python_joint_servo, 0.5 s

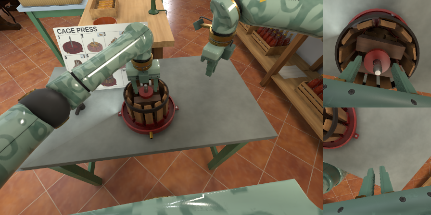R joints 100 44 -96 98 -126 107 -25, 503 -237 242, 6 -8 -100, 70 -71 10, 13. L joints 70 1 -62 66 100 -127 -80, 522 -1 159, 0 0 -100, -1 -100 0, 66. Torso joints 386. Base. Camera 122 -10 592, 57 -8 -82, -13 -99 0
right.servo_j([1.746, 0.761, -1.683, 1.705, -2.202, 1.863, -0.428])
right.gripper.move(0.013)
left.servo_j([1.213, 0.011, -1.084, 1.148, 1.751, -2.222, -1.400])
left.gripper.move(0.066)
torso.move(0.386)
base.move(0.000, 0.000, 0.000)

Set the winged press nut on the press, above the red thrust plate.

right.servo_j([1.746, 0.759, -1.683, 1.704, -2.202, 1.864, -0.427])
left.servo_j([1.302, 0.156, -1.067, 1.265, 1.963, -2.357, -1.334])
